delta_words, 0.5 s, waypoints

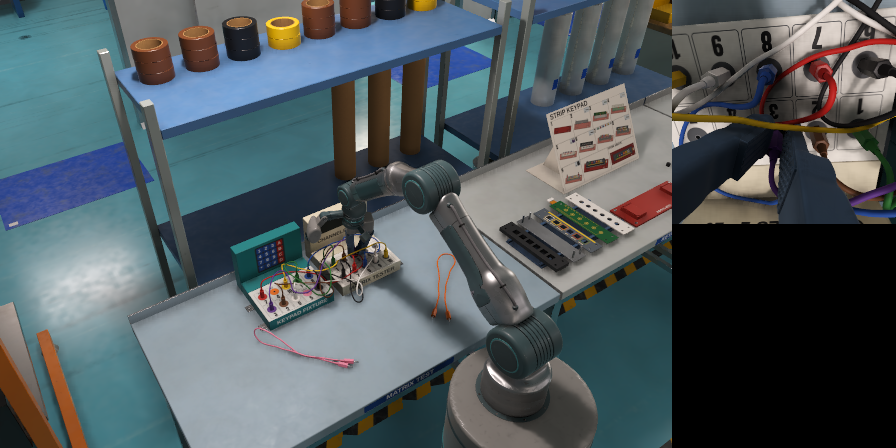R 12 1283 1451, -2 100 9, -98 0 -20, 11. Base. Camera 1347, -2 63 78, 100 3 0

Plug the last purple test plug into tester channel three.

R right 2 down 22 near 1 tipaway 0 close 10 B500500500
